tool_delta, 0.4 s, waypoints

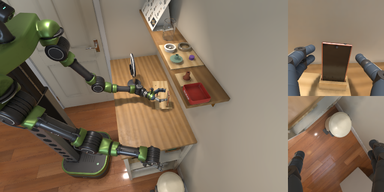R 64 1052 274, 29 95 -5, 89 -29 -35, 126, tips 0 -75 146, 12 74 147, -12 74 147. L 191 962 812, 100 0 4, 4 0 -100, 83, tips 0 49 146, 12 -50 147, -12 -51 147. Base. Camera 1917, 1 77 64, 100 -1 0

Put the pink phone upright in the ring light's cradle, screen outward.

R500500500 L498500527500500500506t500505500i500498500m500499500 B500500500
